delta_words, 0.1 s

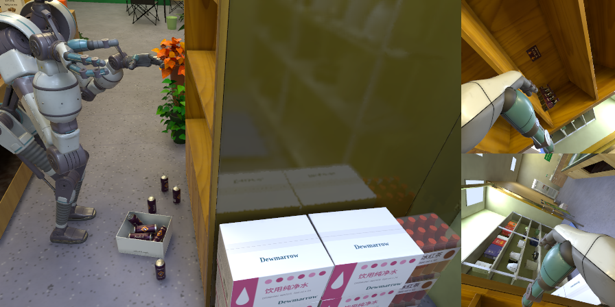R -334 297 906, 99 -11 2, 4 17 -98, 119, tips 21 -14 152, 30 130 154, 6 130 155. L -373 534 1503, 35 -7 -94, -93 8 -35, 119, tips 21 13 152, 30 -130 154, 6 -130 154. Base. Camera 1657, 4 56 83, 100 -7 0

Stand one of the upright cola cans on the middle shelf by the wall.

R down 25 tipaway 0 L down 27 tipleft 1 B500500500
